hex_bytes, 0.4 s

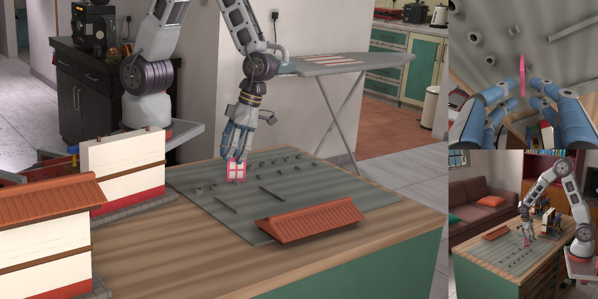R 45 518 1407, -25 97 -6, 22 -1 -98, 20, tips 19 -18 147, 18 18 147, -18 17 147, -18 -17 147. Base. Camera 603, 2 34 94, 100 -5 0

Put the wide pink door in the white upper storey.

800800800800800800F6080085B80080079F8008007A380080085D800800800800
